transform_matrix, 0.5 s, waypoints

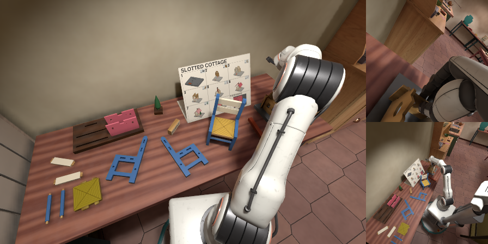R 622 -492 119, -6 -8 -99, 22 -97 7, 0, tips 20 55 176, 30 76 178, 6 76 177, -14 61 80, -31 59 72. Base. Camera 18 147 726, 63 -6 -78, -10 -99 0
matrix: 0.974 0.216 -0.064 0.622 0.211 -0.974 -0.084 -0.492 -0.081 0.069 -0.994 0.119; gripper: 0.000; thumb: 0.020 0.055 0.176; index: 0.030 0.076 0.178; middle: 0.006 0.076 0.177; ring: -0.014 0.061 0.080; little: -0.031 0.059 0.072
base: 0.000 0.000 0.000

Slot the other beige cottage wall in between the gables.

matrix: 0.974 0.215 -0.065 0.622 0.209 -0.974 -0.084 -0.492 -0.082 0.069 -0.994 0.105; thumb: 0.025 0.090 0.161; index: 0.029 0.055 0.170; middle: 0.007 0.060 0.168; ring: -0.015 0.061 0.080; little: -0.030 0.059 0.073
